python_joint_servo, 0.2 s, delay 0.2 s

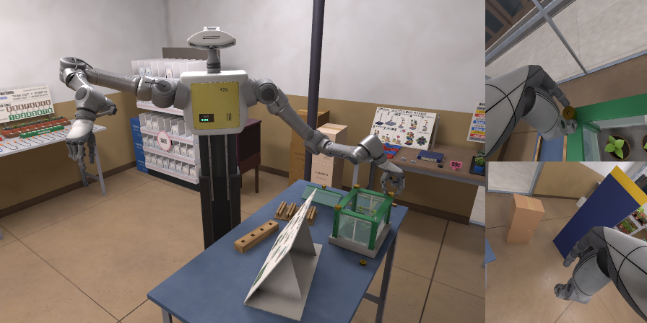R joints 51 109 -60 136 59 -54 72, 521 -453 440, 0 0 -100, 98 -21 0, 21, tips 14 24 134, 17 77 136, 7 47 80, -11 43 71. L joints -8 42 20 97 12 -82 57, 403 744 186, 0 0 -100, -34 -94 0, 14, tips 15 -29 134, 17 -73 135, 7 -47 80, -11 -43 71. Torso joints 900. Base. Camera 1614 0 851, -93 7 -37, 9 100 -2
right.servo_j([0.883, 1.897, -1.043, 2.370, 1.033, -0.936, 1.263])
right.gripper.move(0.021)
right.move_thumb(0.014, 0.024, 0.134)
right.move_index(0.017, 0.077, 0.136)
right.move_middle(0.007, 0.047, 0.080)
right.move_ring(-0.011, 0.043, 0.071)
left.servo_j([-0.132, 0.736, 0.354, 1.701, 0.207, -1.427, 0.999])
left.gripper.move(0.014)
left.move_thumb(0.015, -0.029, 0.134)
left.move_index(0.017, -0.073, 0.135)
left.move_middle(0.007, -0.047, 0.080)
left.move_ring(-0.011, -0.043, 0.071)
torso.move(0.900)
base.move(0.000, 0.000, 0.000)

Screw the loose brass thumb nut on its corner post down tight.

right.move_index(0.016, 0.077, 0.135)
left.servo_j([-0.135, 0.737, 0.352, 1.698, 0.212, -1.417, 0.990])
left.gripper.move(0.012)
left.move_index(0.017, -0.067, 0.135)
